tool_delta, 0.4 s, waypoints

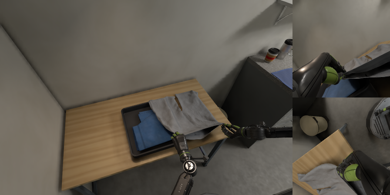R 505 942 561, -52 25 81, 14 97 -21, 0, tips 14 46 123, 22 51 126, 4 51 126, -12 47 122, -27 48 109. L 164 899 463, -13 69 71, 15 72 -68, 0, tips 12 -43 123, 21 -48 125, 4 -52 127, -12 -47 122, -27 -49 109. Base. Camera 1029, -3 75 66, 100 4 0

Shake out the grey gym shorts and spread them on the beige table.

R492531476498500500500t508539475i496473485m502485491r500501500l500500500 L502535491494499501500t510459473i496525485m501517490r500499500l500500500 B500500500
